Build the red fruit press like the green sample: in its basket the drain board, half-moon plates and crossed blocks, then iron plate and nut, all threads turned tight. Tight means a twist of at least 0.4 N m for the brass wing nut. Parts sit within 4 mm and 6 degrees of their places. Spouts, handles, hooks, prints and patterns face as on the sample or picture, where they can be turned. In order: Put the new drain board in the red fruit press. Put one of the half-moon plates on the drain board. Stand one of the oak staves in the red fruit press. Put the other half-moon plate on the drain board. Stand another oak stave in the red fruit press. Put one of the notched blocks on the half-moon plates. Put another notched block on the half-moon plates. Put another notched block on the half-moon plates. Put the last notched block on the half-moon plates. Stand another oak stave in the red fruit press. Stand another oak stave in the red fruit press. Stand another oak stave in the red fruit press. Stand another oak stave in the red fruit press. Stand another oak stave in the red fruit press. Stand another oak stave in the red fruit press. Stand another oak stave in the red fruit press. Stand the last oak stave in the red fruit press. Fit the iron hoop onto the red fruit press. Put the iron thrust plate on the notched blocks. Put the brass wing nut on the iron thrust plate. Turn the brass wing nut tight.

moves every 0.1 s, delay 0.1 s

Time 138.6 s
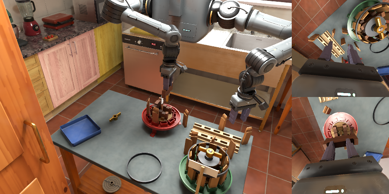C536 R524668497500600499453499412037e460564490 L596665427500600500404500472048e659581459

R500534500
R499533500
R500531500
R500529500
R500520500
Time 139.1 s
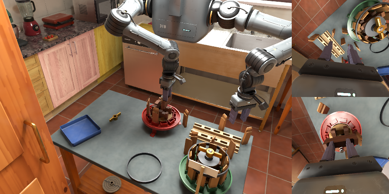C536 R524686497499600499453499412037e463577489 L596665427500600500404500472048e659581459

R500510500e497511501
R500504499e496507501
Re498505501
hold
hold
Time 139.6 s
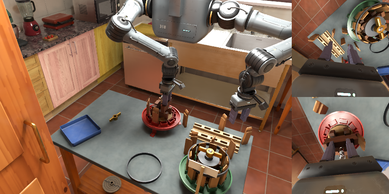C536 R524692497500600499453499412037e463583489 L596665427500600500404500472048e659582459

hold
R500501501
R500503501
R500504501
R499505500
R499505499
